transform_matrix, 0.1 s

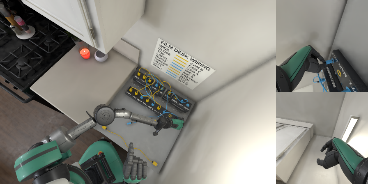R 358 57 512, 54 80 27, -12 -24 96, 16, tips 15 25 124, 15 69 125, 7 43 74, -10 40 67, -21 39 60. L 741 39 78, 68 31 -67, -42 91 0, 0, tips 16 -38 125, 18 -54 126, 7 -43 71, -10 -40 63, -21 -40 57. Base. Camera 346 77 1028, 25 27 -93, 86 -51 8
right matrix: -0.834 -0.120 0.539 0.358 0.551 -0.245 0.798 0.057 0.036 0.962 0.270 0.512; gripper: 0.016; thumb: 0.015 0.025 0.124; index: 0.015 0.069 0.125; middle: 0.007 0.043 0.074; ring: -0.010 0.040 0.067; little: -0.021 0.039 0.060
left matrix: -0.604 -0.421 0.676 0.741 -0.281 0.907 0.313 0.039 -0.745 -0.001 -0.667 0.078; gripper: 0.000; thumb: 0.016 -0.038 0.125; index: 0.018 -0.054 0.126; middle: 0.007 -0.043 0.071; ring: -0.010 -0.040 0.063; little: -0.021 -0.040 0.057
base: 0.000 0.000 0.000

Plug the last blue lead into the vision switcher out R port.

right matrix: -0.834 -0.121 0.539 0.358 0.551 -0.244 0.798 0.057 0.035 0.962 0.270 0.512; thumb: 0.015 0.025 0.125; little: -0.021 0.039 0.059
left matrix: -0.605 -0.421 0.675 0.741 -0.281 0.907 0.314 0.039 -0.745 0.000 -0.667 0.075; thumb: 0.017 -0.053 0.119; index: 0.019 -0.037 0.120; middle: 0.007 -0.043 0.068; ring: -0.010 -0.040 0.061; little: -0.020 -0.040 0.056
